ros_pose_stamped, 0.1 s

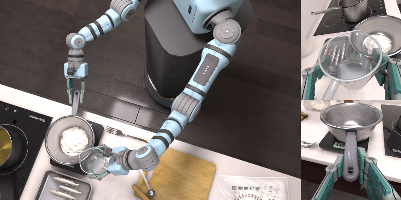R 630 104 79, 44 74 -50, 86 -52 0, 25. L 656 386 179, 73 -33 -59, -58 -76 -29, 82. Camera 493 493 1189, -11 -21 -97, -89 46 0
right_pose: {position: {x: 0.6304, y: 0.1043, z: 0.0795}, orientation: {x: -0.754, y: -0.425, z: -0.434, w: 0.248}}
right_gripper: {position: 0.0254}
left_pose: {position: {x: 0.6560, y: 0.3858, z: 0.1793}, orientation: {x: 0.824, y: -0.344, z: 0.450, w: 0.011}}
left_gripper: {position: 0.0817}

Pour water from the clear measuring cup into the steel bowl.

right_pose: {position: {x: 0.6303, y: 0.1042, z: 0.0793}, orientation: {x: -0.754, y: -0.425, z: -0.434, w: 0.247}}
right_gripper: {position: 0.0205}
left_pose: {position: {x: 0.6595, y: 0.3699, z: 0.1811}, orientation: {x: 0.810, y: -0.407, z: 0.421, w: -0.019}}
left_gripper: {position: 0.0720}
